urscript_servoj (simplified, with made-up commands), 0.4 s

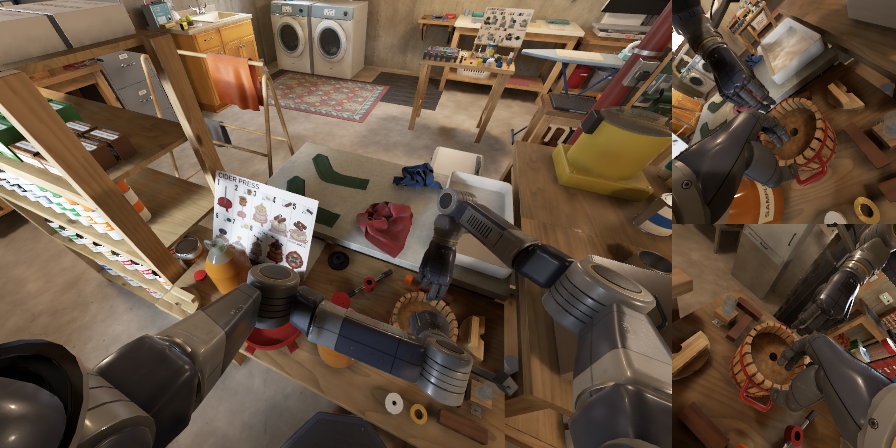R joints 25 69 -87 44 94 -107 -145, 480 -216 949, -1 0 -100, -97 24 0, 35, tips 15 22 125, 24 72 125, 6 72 125, -10 40 67, -21 39 60. L joints -19 53 -88 86 15 -89 91, 331 -180 949, 0 0 -100, -97 24 0, 35, tips 15 -22 125, 24 -72 125, 6 -71 125, -10 -40 66, -21 -39 59. Torso joints 712. Base. Camera 113 8 1572, 67 8 -74, 12 -99 0
right: servoj([0.4431, 1.1959, -1.5235, 0.7725, 1.6343, -1.8761, -2.5263])
right: rq_move(163)
right: set_thumb([0.015, 0.022, 0.125])
right: set_index([0.024, 0.072, 0.125])
right: set_middle([0.006, 0.072, 0.125])
right: set_ring([-0.010, 0.040, 0.067])
right: set_little([-0.021, 0.039, 0.060])
left: servoj([-0.3334, 0.9191, -1.5347, 1.4951, 0.2699, -1.5589, 1.5887])
left: rq_move(163)
left: set_thumb([0.015, -0.022, 0.125])
left: set_index([0.024, -0.072, 0.125])
left: set_middle([0.006, -0.071, 0.125])
left: set_ring([-0.010, -0.040, 0.066])
left: set_little([-0.021, -0.039, 0.059])
set_torso([0.712])
set_base([0.000, 0.000, 0.0000])

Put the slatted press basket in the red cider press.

right: servoj([0.4298, 1.1824, -1.5244, 0.7455, 1.6244, -1.8631, -2.5426])
right: rq_move(167)
right: set_thumb([0.015, 0.024, 0.125])
right: set_index([0.024, 0.071, 0.126])
right: set_middle([0.006, 0.071, 0.125])
right: set_ring([-0.010, 0.040, 0.066])
left: servoj([-0.3300, 0.9017, -1.5455, 1.4796, 0.2535, -1.5382, 1.5937])
left: rq_move(166)
left: set_thumb([0.015, -0.024, 0.125])
left: set_middle([0.006, -0.070, 0.125])
set_base([0.000, 0.000, -0.0001])
